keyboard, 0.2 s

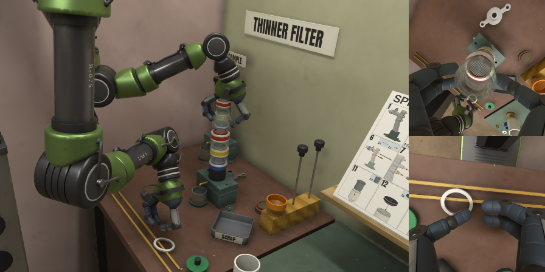R -90 653 808, -22 97 -9, -70 -9 71, 13, tips 0 -16 129, 12 15 130, -12 15 130. L 76 428 1035, -14 98 16, 92 19 -34, 49, tips 0 34 131, 12 -33 132, -12 -32 132. Base. Camera 695, 2 42 91, 100 -5 0

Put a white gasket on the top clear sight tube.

R> a2 r1 s7 q7 L> x15
